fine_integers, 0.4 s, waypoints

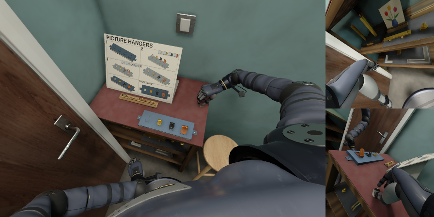R 454 -395 883, -3 34 -94, 21 92 32, 5, tips 15 33 124, 16 62 125, 6 44 74, -10 40 66, -22 39 59. L 291 45 641, 0 0 -100, -100 0 0, 96, tips 15 12 123, 21 -106 124, 4 -106 125, -13 -107 122, -28 -104 102. Base. Head -22 57. Camera 115 -26 1535, 50 -20 -84, -37 -93 0
45412,-39483,88254,-3145,-30142,-5180,500,1495,3272,12421,1559,6169,12505,635,4375,7422,-1001,4001,6591,-2158,3941,5930,29092,4458,64085,22218,-22196,-13,9600,1511,1201,12308,2106,-10567,12423,400,-10621,12529,-1251,-10689,12154,-2812,-10439,10220,0,0,0,-3753,10027

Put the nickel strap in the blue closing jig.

45409,-39555,88275,-3152,-30128,-5349,0,1495,3772,12421,1559,5869,12505,630,4384,7431,-1001,4000,6574,-2153,3950,5910,29097,4478,64065,22217,-22195,-11,9600,1512,1199,12309,2106,-10566,12423,400,-10621,12529,-1251,-10689,12155,-2812,-10439,10221,52,-1,9,-3586,9873
